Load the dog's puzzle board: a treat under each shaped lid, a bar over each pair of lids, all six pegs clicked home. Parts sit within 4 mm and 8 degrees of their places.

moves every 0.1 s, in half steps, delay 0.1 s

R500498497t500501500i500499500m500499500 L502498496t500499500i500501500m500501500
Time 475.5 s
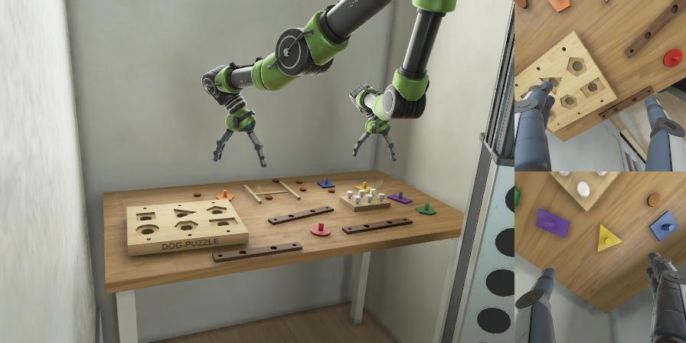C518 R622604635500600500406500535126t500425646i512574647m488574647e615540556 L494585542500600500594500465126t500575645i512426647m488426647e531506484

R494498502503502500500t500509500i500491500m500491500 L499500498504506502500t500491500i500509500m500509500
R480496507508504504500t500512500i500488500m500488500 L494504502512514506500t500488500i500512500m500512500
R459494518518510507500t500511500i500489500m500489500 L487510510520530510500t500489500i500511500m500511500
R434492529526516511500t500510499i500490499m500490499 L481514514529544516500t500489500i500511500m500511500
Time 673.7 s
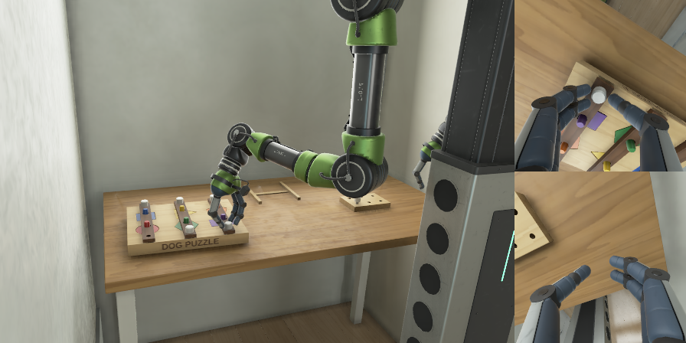C518 R655614581500600500600500501027t500478645i512521646m488522646e663569496 L487622514505600505426507433026t500521645i512478647m488479647e565569469

L555460534501518502500
L585468554500528503500
L608476567500536503500
L616482575501538502500
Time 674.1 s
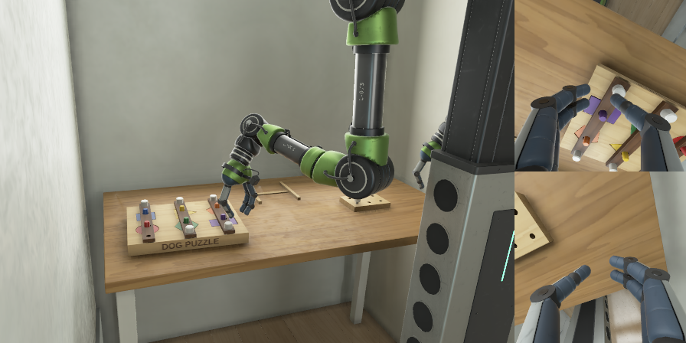C518 R655614581500600500600500501027t500478645i512521646m488522646e663569496 L496616520504600504420506441028t500523645i512478647m488478647e566569466

L622486576501540502500
L623490578501540502500m500501500
L623494578501542502500
L623496578501542502500
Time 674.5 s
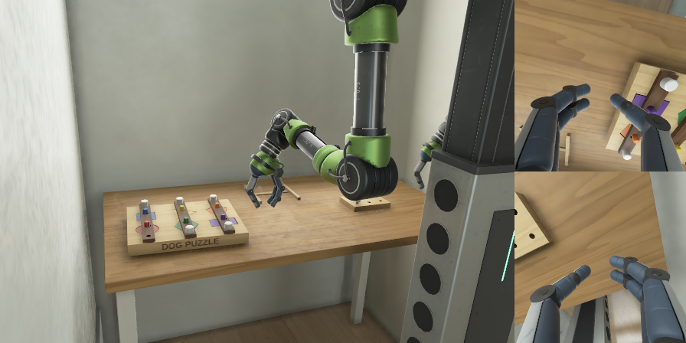C518 R655614581500600500600500501027t500478645i512521646m488522646e663569496 L518614534502600503407503463028t500523645i512478647m488478647e565568459

L623498578503542500500
L624500579503540500500
L624500579502540499500
L624500579500540500500
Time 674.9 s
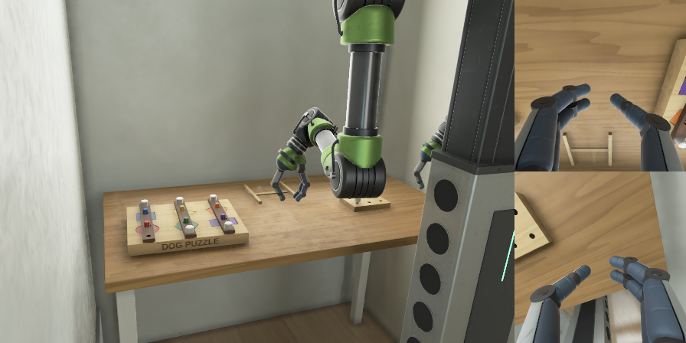C518 R655614581500600500600500501027t500478645i512521646m488522646e663569496 L536614545502600503402502482028t500523645i512478647m488478647e561568461

L624500579500542500500
L624502579500542500500
L624504579500542500500
L624504579500542500500
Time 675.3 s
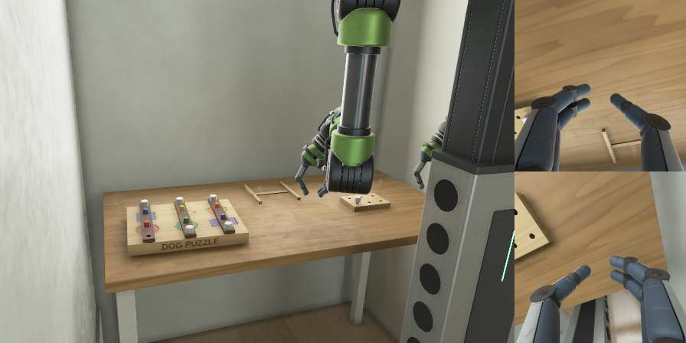C518 R655614581500600500600500501027t500478645i512521646m488522646e663569496 L555614558501600502400501505028t500523645i512478647m488478647e559569470

L624506579500540500500
L624508579500540500500
L624514579500540500500
L619520576500540500500
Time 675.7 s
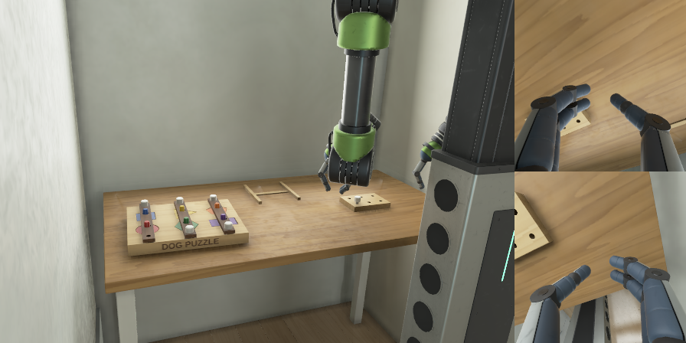C518 R655614581500600500600500501027t500478645i512521646m488522646e663569496 L576615571500600501404500528028t500523645i512478647m488478647e563569483

L614528572500538500500
L594536559500532500500
L564544539500522500500
L533544520
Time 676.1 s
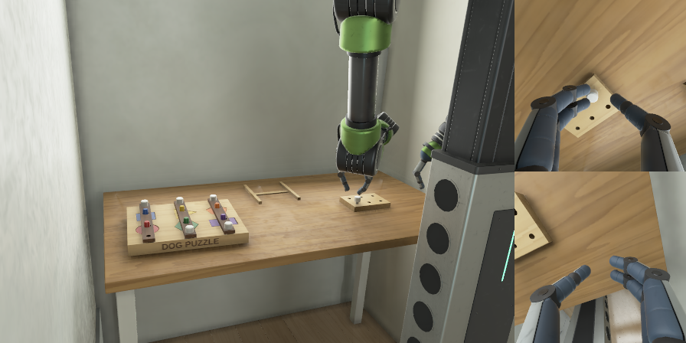C518 R656614581500600500600500501027t500478645i512521646m488522646e663569496 L594621583499600500412500548028t500523645i512478647m488478647e571565498

L512536506
L503526500
L499516498
L499508498502500499500
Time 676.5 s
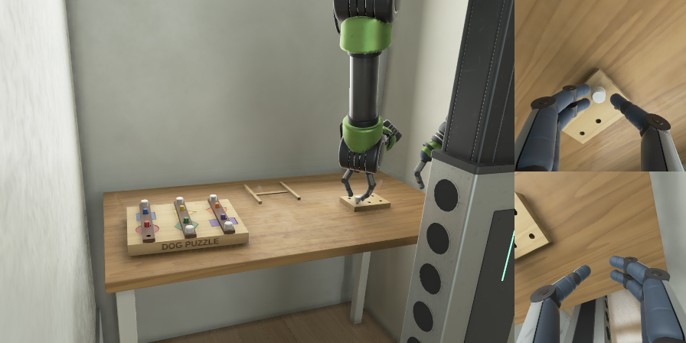C518 R656614581500600500600500501027t500478645i512521646m488522646e663569496 L596626584500600500413500549028t500523645i512478647m488478647e572565499

L499504498
hold
hold
hold
Lt500497500i500504500m500504500
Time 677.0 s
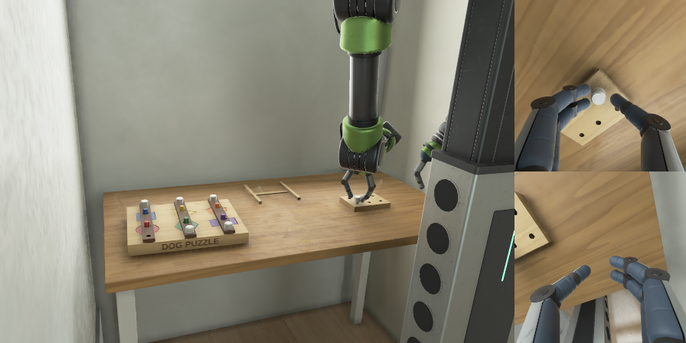C518 R656614581500600500600500501027t500478645i512521646m488522646e663569496 L596627584500600500413500549028t500523645i512478647m488478647e572565499

Lt500495500i500505500m500506500
L500500497t500495500i500505500
Lt500495500i500506500m500506500
Lt500495500i500506500m500506500
Lt500495500i500506500m500506500
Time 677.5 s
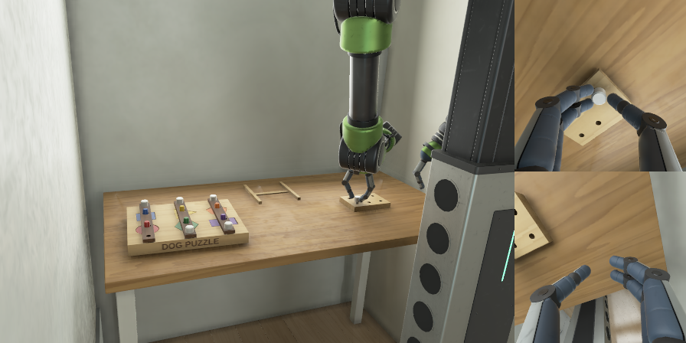C518 R656614581500600500600500501027t500478645i512521646m488522646e663569496 L596627584500600500413500549017t500518645i512483647m488484647e572565499

Lt500497499i500502499m500503499
L499492498t500491496i500507497m500507497
L499484498t500485493i500511495m500512495
L499470498t500483492i500513494m500514494
